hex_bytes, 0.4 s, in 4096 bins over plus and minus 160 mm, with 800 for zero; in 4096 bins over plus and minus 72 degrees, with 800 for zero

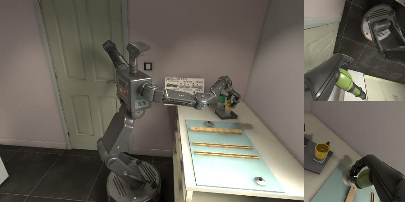R 630 586 1230, 0 100 1, 100 0 0, 5, tips 14 36 124, 23 57 125, 5 55 124, -10 43 56, -22 42 50. L -310 623 1565, -58 30 -76, -6 -94 -33, 96, tips 15 12 123, 21 -106 124, 4 -106 125, -13 -107 122, -28 -104 102. Base. Camera 785, 1 42 91, 100 -2 0

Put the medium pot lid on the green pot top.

8147FC7FA800800800FFF8008008008008008008008008008008008008008008007F27F37F7800800800000800800800800800800800800800800800800800800800B968FB942
